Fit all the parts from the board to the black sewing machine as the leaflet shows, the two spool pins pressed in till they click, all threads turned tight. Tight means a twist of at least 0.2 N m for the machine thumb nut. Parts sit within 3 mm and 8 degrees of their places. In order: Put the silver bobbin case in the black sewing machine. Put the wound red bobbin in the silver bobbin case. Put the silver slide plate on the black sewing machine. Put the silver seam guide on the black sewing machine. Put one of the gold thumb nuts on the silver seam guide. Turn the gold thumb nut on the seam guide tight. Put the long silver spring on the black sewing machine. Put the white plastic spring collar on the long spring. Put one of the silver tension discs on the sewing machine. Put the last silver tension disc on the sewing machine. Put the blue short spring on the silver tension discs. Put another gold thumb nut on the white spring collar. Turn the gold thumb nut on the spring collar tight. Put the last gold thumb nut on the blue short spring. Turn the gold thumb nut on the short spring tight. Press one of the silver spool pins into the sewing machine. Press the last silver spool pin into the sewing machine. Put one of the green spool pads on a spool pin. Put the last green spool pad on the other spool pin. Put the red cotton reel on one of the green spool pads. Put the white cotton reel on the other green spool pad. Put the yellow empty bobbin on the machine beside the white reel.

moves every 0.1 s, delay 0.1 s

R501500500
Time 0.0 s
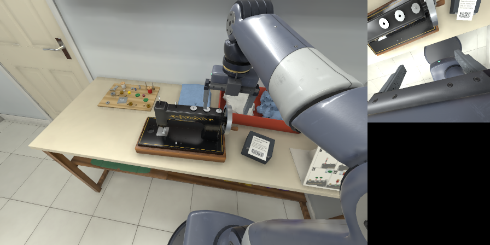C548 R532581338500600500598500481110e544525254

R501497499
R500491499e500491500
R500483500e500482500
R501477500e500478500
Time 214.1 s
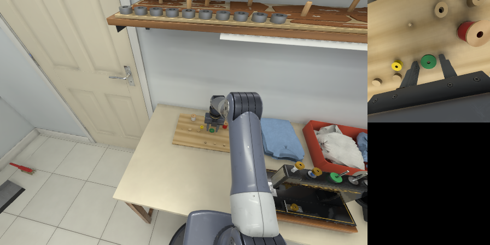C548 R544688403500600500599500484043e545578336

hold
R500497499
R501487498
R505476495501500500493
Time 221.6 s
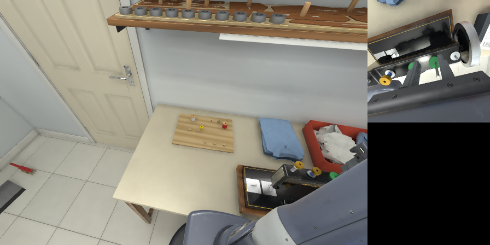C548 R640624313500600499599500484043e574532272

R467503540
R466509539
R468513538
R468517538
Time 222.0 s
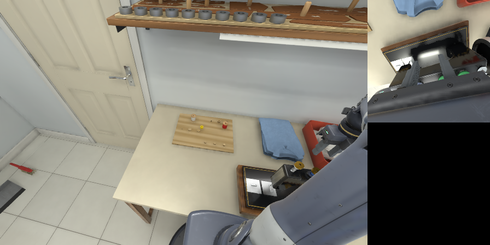C548 R626627330500600499599500484043e570532278

R469520539501500500500
R470521538
R470521538
R471521538
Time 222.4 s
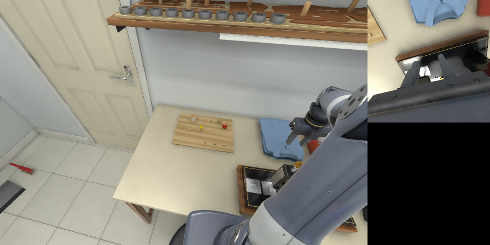C548 R615635344500600499599499484043e570535285

R472522538
R472522538
R471522538
R471521538
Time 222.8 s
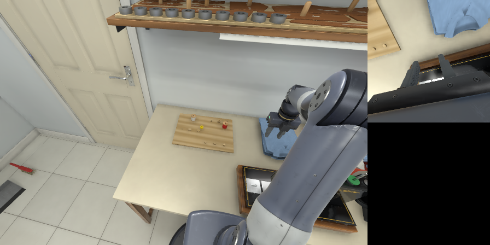C548 R602645361500600499599500484043e569540297

R471521538
R472521538
R472521537
R472522537501500500500
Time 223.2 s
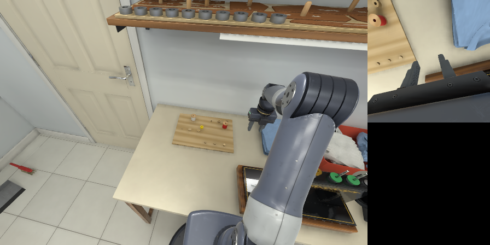C548 R588656380500600499599500484043e565551313

R472521537
R472522538
R472521538
R473521537
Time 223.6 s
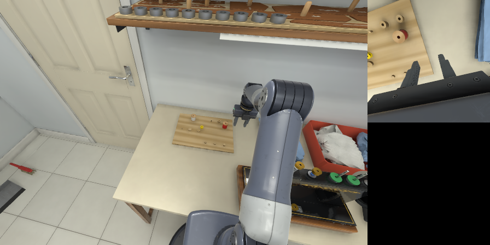C548 R577664395500600499599499484043e561560323

R474519535
R479516527
R485511519
R492505510
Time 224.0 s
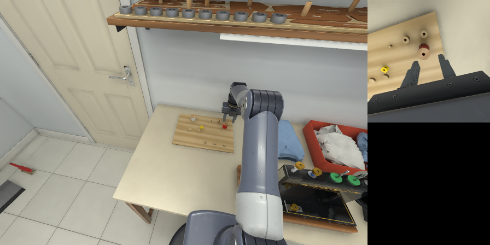C548 R566673409500600499599499484043e556576334

hold
hold
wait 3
R501499499
R502499498
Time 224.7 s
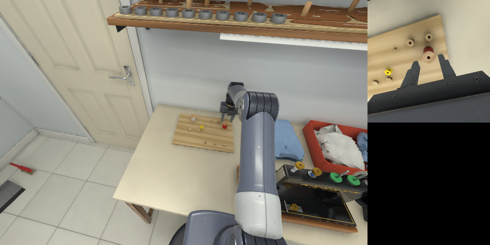C548 R565673410500600499599500484043e555577335

hold
hold
hold
R499506499
R499514500
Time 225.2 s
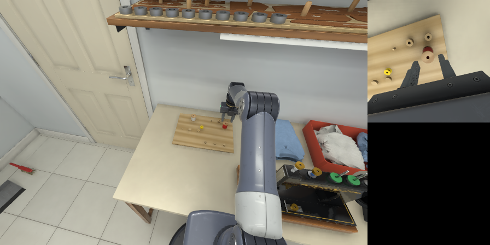C548 R566673410500600500599500484043e556577334

R499516500501500500500
R500514499
R500513499
R500512499
